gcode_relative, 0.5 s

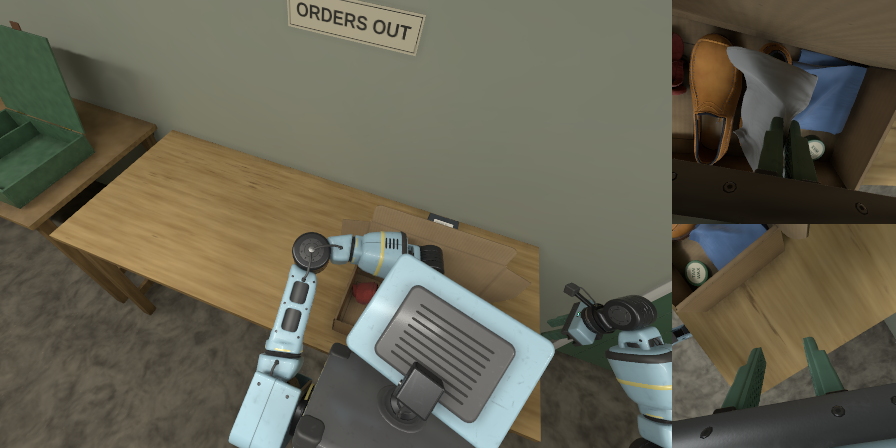R 502 -365 226, 6 26 -96, 93 -38 -4, 40. L 501 -27 150, 5 -17 -98, -1 -99 17, 4. Base. Camera -15 126 1071, 58 17 -79, 35 -93 6

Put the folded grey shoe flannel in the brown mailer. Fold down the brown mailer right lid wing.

T2 G91 G1 X1.1 Y-32.4 Z-27.8 A0.0 B0.0 C0.0 S4.0
